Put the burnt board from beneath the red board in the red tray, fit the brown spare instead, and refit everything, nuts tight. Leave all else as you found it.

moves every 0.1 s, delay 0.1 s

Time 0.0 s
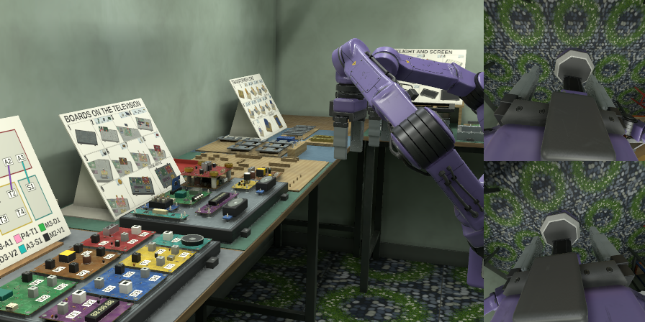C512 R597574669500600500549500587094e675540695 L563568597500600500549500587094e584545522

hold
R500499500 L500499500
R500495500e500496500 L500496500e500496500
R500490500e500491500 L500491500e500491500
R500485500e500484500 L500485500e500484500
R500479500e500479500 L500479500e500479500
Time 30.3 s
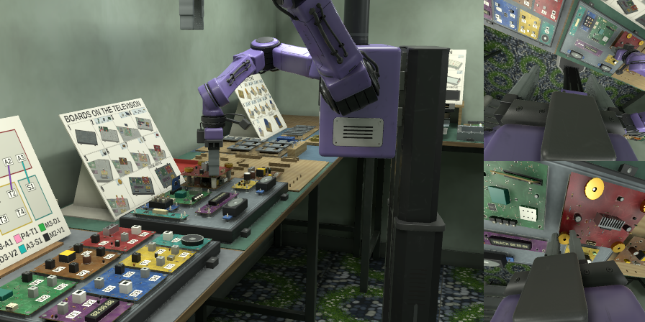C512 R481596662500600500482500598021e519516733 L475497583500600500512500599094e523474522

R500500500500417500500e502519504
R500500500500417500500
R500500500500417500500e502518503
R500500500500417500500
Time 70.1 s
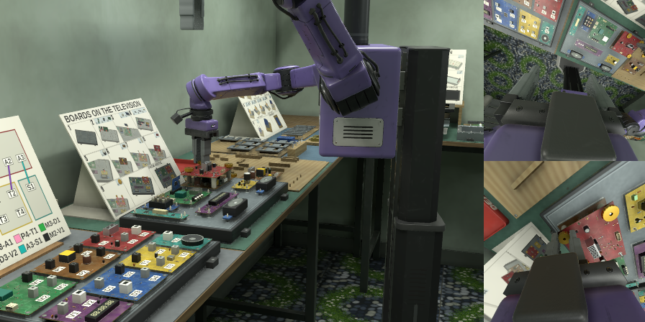C512 R470596696500600500576500435021e538537747 L475497584500600500512500599094e523474522

hold
hold
R500500501500508500500
R500500500500523501500e500499500
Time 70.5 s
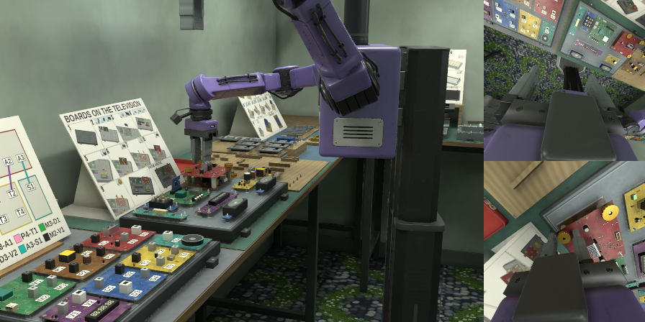C512 R470596696500600500576500435033e537537746 L475498583500600500512500599094e523474522

R500500500500543501500
R500500500500561500500e501498501
R500499500500573500500
R500500500500579500500
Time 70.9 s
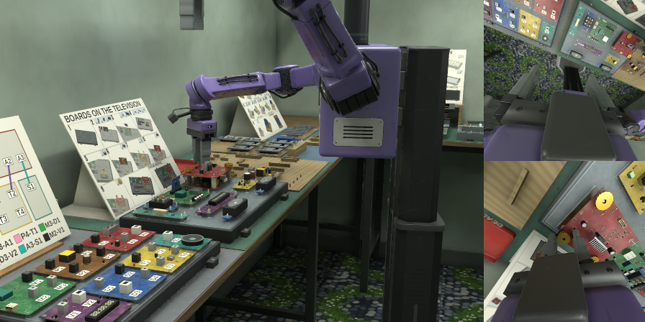C512 R470596696500600500548500412033e537536747 L475498583500600500512500599094e523474522

R500500500500582500500e498492500
R500500500500583500500
R500500500500583500500e500494501
R500500500500583500500
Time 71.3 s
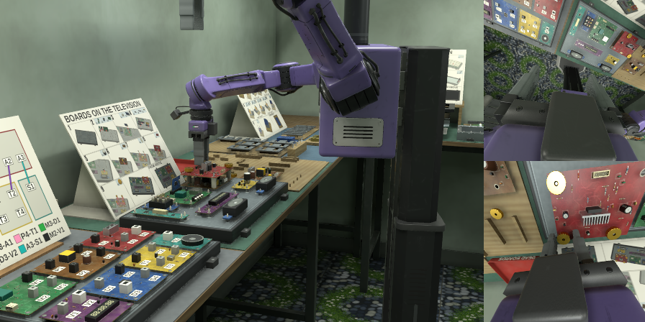C512 R470596696500600500465500406033e537534747 L475498583500600500512500599094e523474522

R500499500500583500500
R500499500500583500500e499493500
R500499500500583500500
R501500500500583500500
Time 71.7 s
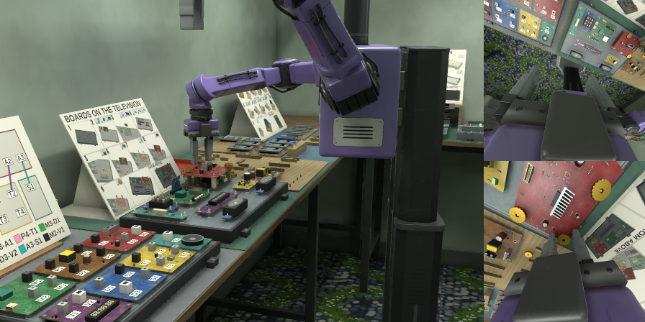C512 R470596696500600500405500469033e537531747 L475498583500600500512500599094e523474522

R500500500500583500500e499494500
R500500500500583499500
R500500500500583500500
R500500500500583500500e499492500
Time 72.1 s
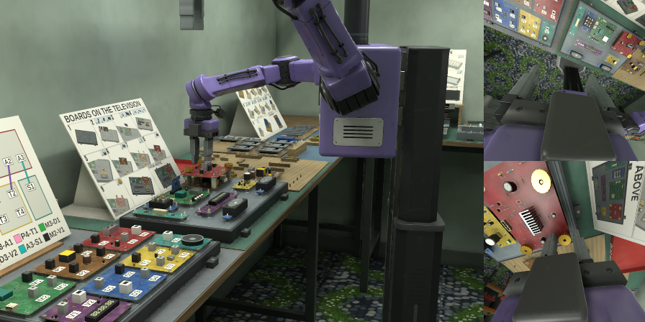C512 R470596696500600500417500555033e536529747 L475498583500600500512500599094e523474522

R500500500500583500500
R500500500500583500500e500495500
R500499500500583500500
R500500500500583500500
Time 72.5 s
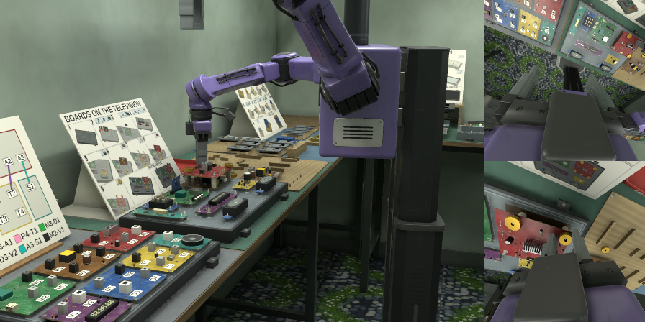C512 R470596696500600500491500600033e536526747 L475498583500600500512500599094e523474522

R500500500500582500500e498493499
R500500500500582500500
R500500500500578500500
R501500500500569500500e500494500
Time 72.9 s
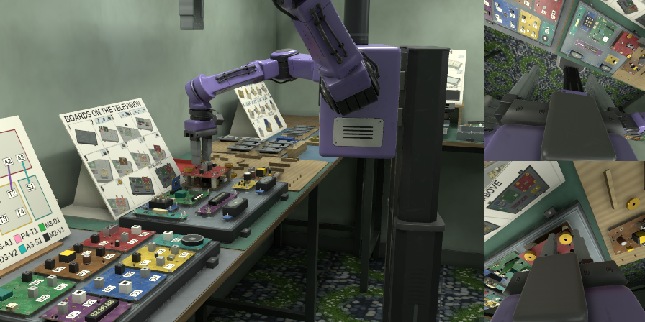C512 R470596696500600500572500569033e535524746 L475498583500600500512500599094e523474522

R500499500500552501500
R500499500500532500500
R500500500500515500467
hold
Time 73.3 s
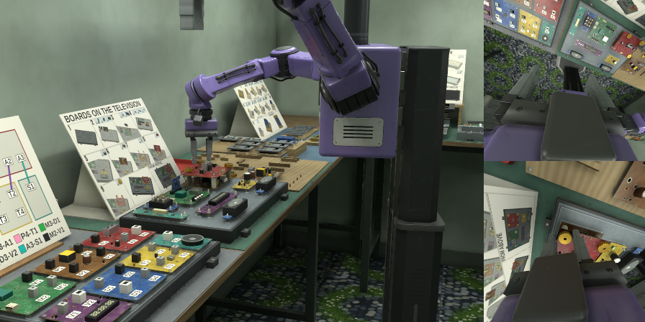C512 R470596696500600500599500512033e535522746 L475498583500600500512500599094e523474522

hold
hold
R499500500500491501500
R499500500500476501500
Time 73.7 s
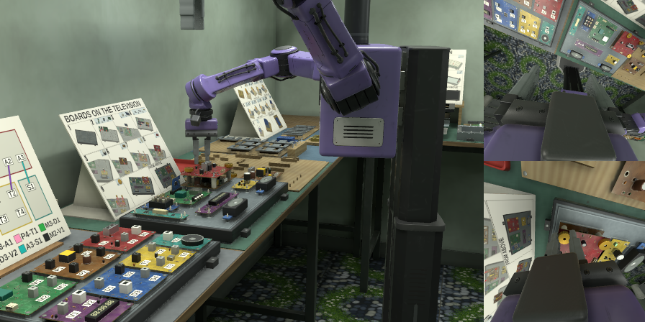C512 R471596696501600500600499508021e535522746 L475497583500600500512500599094e523474522

R499500500500457501500e501507501
R499500500500439500500
R499500500499426500500
R499500499499419500500e502508502
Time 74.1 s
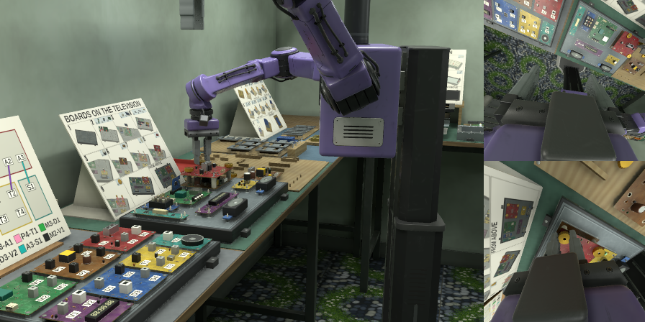C512 R471596696500600500591500541021e535523746 L475497583500600500512500599094e523474522

R499500499499417500500
R498500499500416500500e502510500
R498500499500416500500
R498500499499416500500e501511500
